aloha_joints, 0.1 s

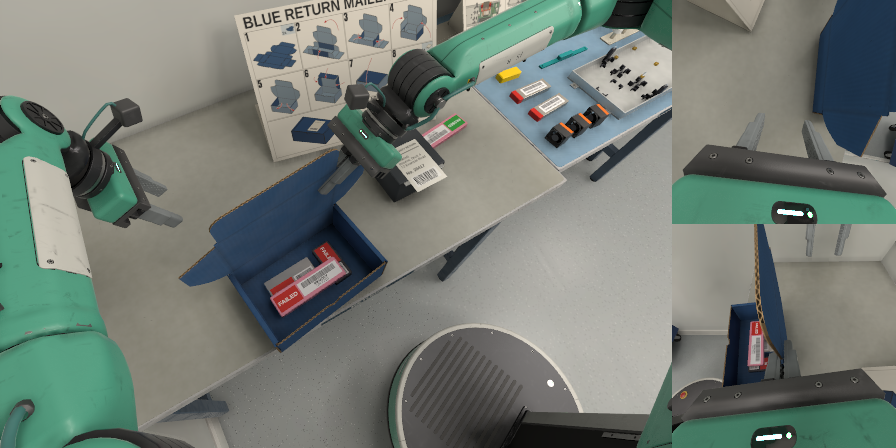R joints 79 30 -93 100 -98 33 -13, 614 59 194, 23 73 -64, 97 -20 12, 3. L joints 88 28 -96 46 115 -84 -90, 772 255 200, -10 -35 -93, -96 27 1, 56. Torso joints 688. Base. Camera 392 295 690, 29 -35 -89, -75 -66 2
[1.544, 0.491, -1.681, 0.810, 2.012, -1.460, -1.568, 0.51, 1.376, 0.527, -1.621, 1.740, -1.708, 0.577, -0.233, 0.02, 0.688, 0.000, 0.000, 0.000]

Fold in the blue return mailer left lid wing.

[1.510, 0.431, -1.636, 0.589, 2.057, -1.540, -1.752, 0.51, 1.382, 0.521, -1.614, 1.686, -1.621, 0.583, -0.240, 0.00, 0.688, 0.000, 0.000, 0.000]
